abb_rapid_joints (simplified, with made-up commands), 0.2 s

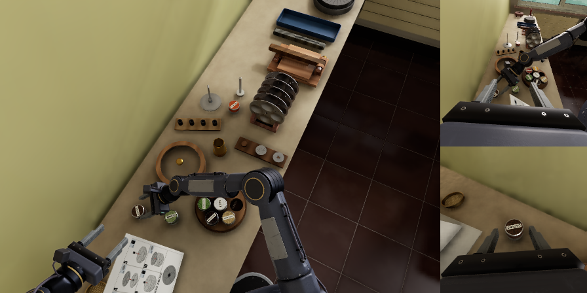R joints 5 72 28 74 9 21 97, 611 98 74, 23 75 -62, 95 -30 -1, 66. L joints -23 7 -34 110 -129 -49 -100, 479 159 340, 48 -69 -54, -82 -57 1, 71. Torso joints 539. Base. Camera 205 -86 1138, 40 -16 -90, -49 -87 -6
T_ROB_R: MoveAbsJ [5.0,71.6,27.8,73.8,9.2,21.3,97.4], v10, fine, tool0;
T_ROB_R: g_MoveTo 65.6;
T_ROB_L: MoveAbsJ [-23.0,6.6,-33.7,110.3,-128.8,-49.0,-100.3], v10, fine, tool0;
T_ROB_L: g_MoveTo 70.7;
Set_torso [539.2];
Set_base [0.0,0.0,0.0];

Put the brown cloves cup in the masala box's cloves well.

T_ROB_R: MoveAbsJ [4.1,74.1,27.5,71.4,9.2,21.1,97.0], v50, fine, tool0;
T_ROB_L: MoveAbsJ [-23.0,6.7,-33.7,110.2,-128.8,-49.0,-100.3], v10, fine, tool0;
